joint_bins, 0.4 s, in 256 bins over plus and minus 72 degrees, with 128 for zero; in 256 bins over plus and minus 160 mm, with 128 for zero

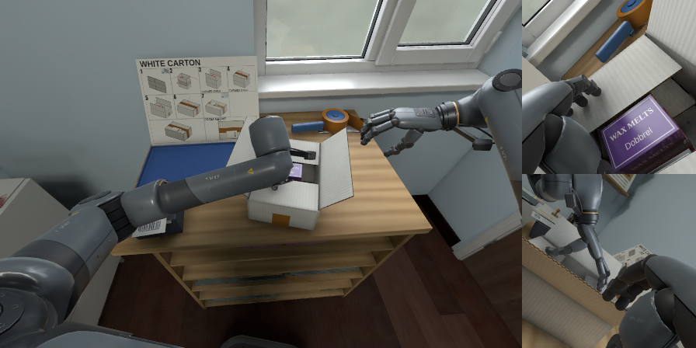R joints 41 48 -10 79 111 -87 -61, 613 -220 183, 5 43 -90, 8 90 43, 61, tips 17 8 124, 27 85 125, 6 86 124, -16 86 121. L joints 44 35 -53 111 23 -89 68, 576 36 93, 0 0 -100, -100 0 0, 96, tips 17 37 106, 32 -130 106, 6 -131 107, -20 -131 104. Torso joints 658. Base. Camera 127 13 561, 66 11 -74, 16 -99 0

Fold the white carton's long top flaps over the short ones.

122 125 125 138 123 138 132 162 128 128 128 128 128 128 128 128 128 128 128 128 128 128 128 128 128 128 128 255 128 128 128 128 128 128 128 129 128 128 128 128 128 128 128 128
